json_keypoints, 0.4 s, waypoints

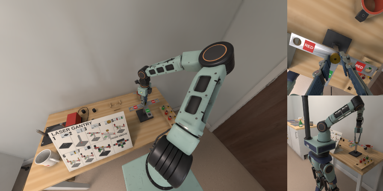R 464 -95 186, 0 0 -100, 63 -78 0, 28. Base. Camera -5 105 784, 65 -27 -71, -38 -93 0
{"arm": {"points": [463.2, -95.3, 305.5, 448.5, -76.3, 185.5, 478.8, -114.1, 185.5]}, "base": [0.0, 0.0, 0.000]}

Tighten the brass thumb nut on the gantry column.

{"arm": {"points": [463.5, -96.6, 303.7, 466.8, -75.5, 183.7, 457.5, -117.8, 183.8]}, "base": [-0.6, -0.2, 0.000]}
